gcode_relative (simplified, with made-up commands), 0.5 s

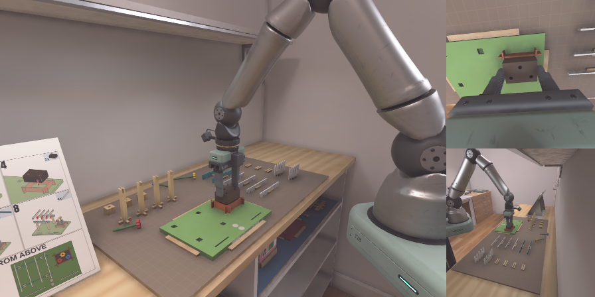R 395 -269 875, 0 3 -100, -74 -67 -2, 63. Base. Camera 521 447 1202, -15 -95 -27, -99 15 0

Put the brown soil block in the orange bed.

G91 G1 X-0.4 Y0.8 Z3.2 A-1.9 B-0.4 C0.2 S52.7
